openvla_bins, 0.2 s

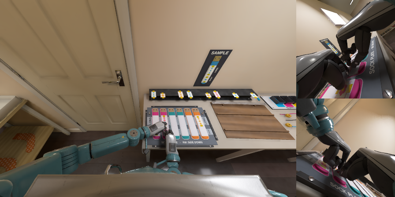R 113 206 602, 0 -17 98, 12 -98 -17, 0, tips 15 36 124, 17 51 125, 6 44 66. L 105 194 634, 52 29 80, -69 69 20, 0, tips 21 -44 80, 17 -52 126, 6 -44 75. Base. Head 0 50. Camera 627, 0 -64 -77

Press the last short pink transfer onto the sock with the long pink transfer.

128 128 126 128 128 128 19 127 123 128 127 135 129 128 128 131 128 128 128 128 128 128 0 128 128 128 128 129 128 128 128 128 128 128 128 128 128
